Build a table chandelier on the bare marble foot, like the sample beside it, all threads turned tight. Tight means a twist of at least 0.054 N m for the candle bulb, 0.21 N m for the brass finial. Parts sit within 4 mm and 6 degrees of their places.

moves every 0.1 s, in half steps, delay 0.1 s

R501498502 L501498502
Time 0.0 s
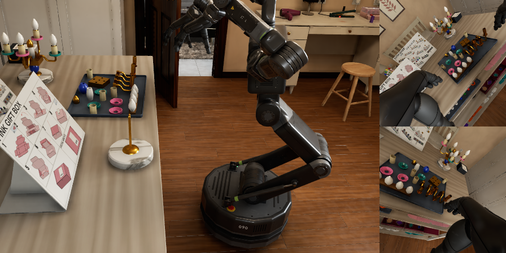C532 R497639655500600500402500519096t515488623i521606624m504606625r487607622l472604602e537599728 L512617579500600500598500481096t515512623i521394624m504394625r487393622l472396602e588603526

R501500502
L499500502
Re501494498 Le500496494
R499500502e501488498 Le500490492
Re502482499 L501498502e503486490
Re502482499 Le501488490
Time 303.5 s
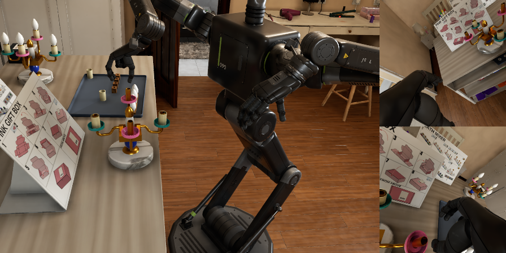C532 R444637552498600501405498530049t515515624i524578625m506578625r490540566l478539559e454569619 L556617452499600500597501522096t515512623i521394624m504394625r487393622l472396602e655585465

R427534592500520500500
R431536593500520500500
R437538595500520500500e520546585
R443540597500518500500
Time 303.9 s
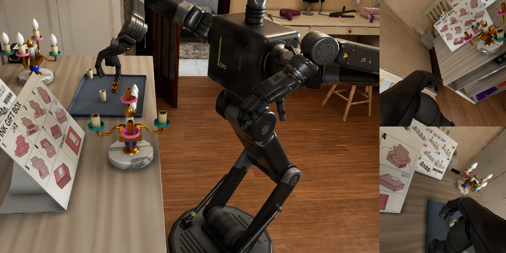C532 R431645571499600501409499542049t515515624i524578625m506578625r490540566l478539559e457579636 L556617452499600500597501523096t515512623i521394624m504394625r487393622l472396602e655585465

R446542598500518500500
R450546599500518500500e533570578
R454550601500518500500e536570569
R458552602500518500500e542568569
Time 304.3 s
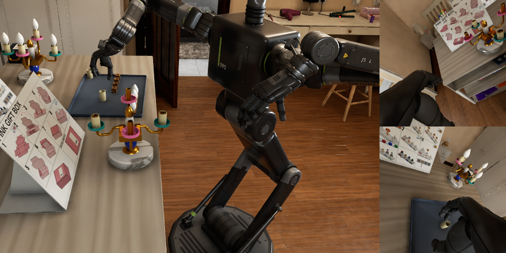C532 R421654591499600500415499553049t515515624i524578625m506578625r490540566l478539559e463592652 L556617452499600500597501522096t515512623i521394624m504394625r487393622l472396602e655585465

R463554599500516500500e546554559
R470558597500516500500
R475562589500514500500
R479564577500514500500
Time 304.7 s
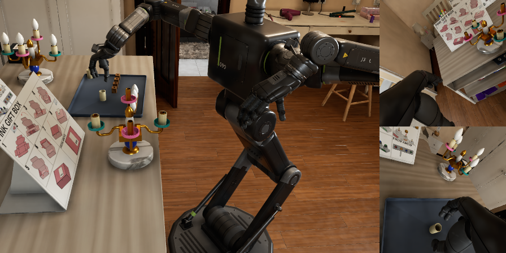C532 R415665610500600500422500562049t515515624i524578625m506578625r490540566l478539559e472601662 L556617452499600500597501523096t515512623i521394624m504394625r487393622l472396602e655585465

R486560554
R492548531500506500500
R496528511
hold
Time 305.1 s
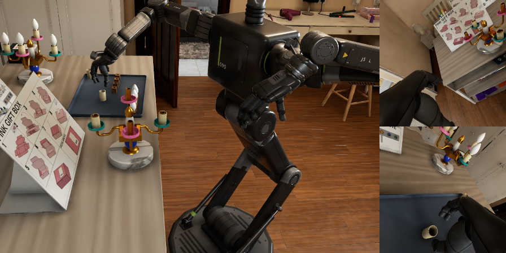C532 R413675618500600499425501566049t515515624i524578625m506578625r490540566l478539559e474603664 L555617452499600500597501523096t515512623i521394624m504394625r487393622l472396602e655585465

hold
hold
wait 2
R499498496
hold
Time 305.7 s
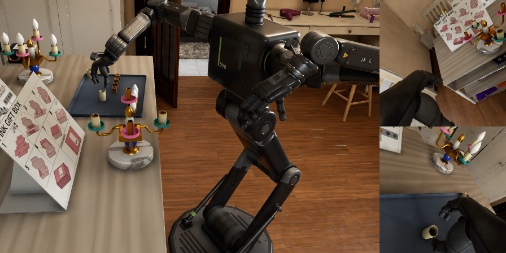C532 R413675618500600500425500566049t515515624i524578625m506578625r490540566l478539559e474603664 L556617452499600500597501522096t515512623i521394624m504394625r487393622l472396602e655585465

hold
hold
R498516499
R499534502
R499550502502500501500
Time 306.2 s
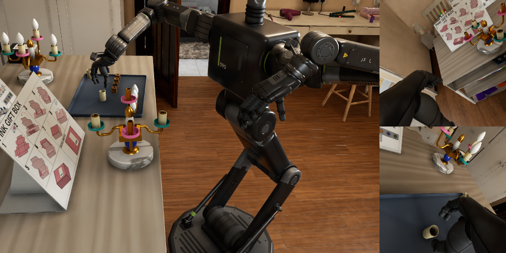C532 R413677618500600500425500566049t515515624i524578625m506578625r490540566l478539559e473603663 L556617452499600500597501522096t515512623i521394624m504394625r487393622l472396602e655585465

R497550501
R498542499
R498530499
R499516497
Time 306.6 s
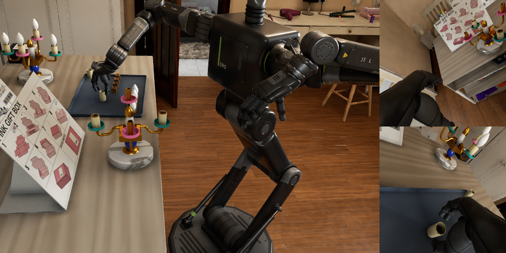C532 R413686619500600500425500566049t515515624i524578625m506578625r490540566l478539559e471603661 L555617452499600500597501523096t515512623i521394624m504394625r487393622l472396602e655585465

hold
hold
hold
Rt500506500i500494500m500494500
Rt500511500i500489500m500488500
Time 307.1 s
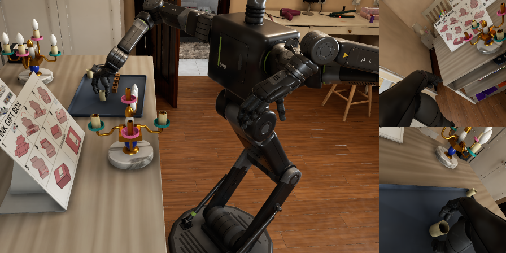C532 R413688618500600500425500566048t515515624i524578625m506578626r490540566l478539559e470604661 L556617452499600500597501523096t515512623i521394624m504394625r487393622l472396602e655585465

Rt500512500i500488500m500488500
Rt500511500i500489500m500489500
Rt500508500i500494500m500494500
Rt500499500i500499500m500499500
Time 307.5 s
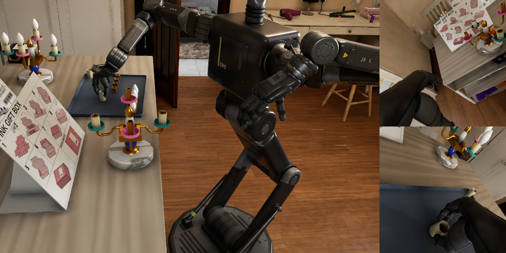C532 R413688618500600500425500566023t515527625i524564626m506565626r490540566l478539559e470603661 L556617452499600500597501523096t515512623i521394624m504394625r487393622l472396602e655585465

Rt501503498i499499499m500497498r500500499
Rt501508497i499497498m500495497r500500497l501500498
Rt501511497i499495498
Rr500500497l501500497
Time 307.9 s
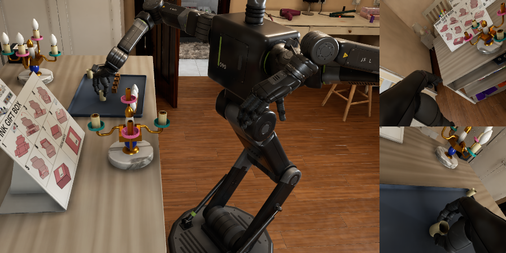C532 R413688618500600500425500566022t515527624i523563625m506564625r490540564l479540558e470604661 L556617452499600500597501523096t515512623i521394624m504394625r487393622l472396602e655585465

R499490497t500506499i500498500m500497499r500500497
R499474496m500496499r500500497l500500498
R495454484r500500497l500500498
R489440465r500500497l500500498
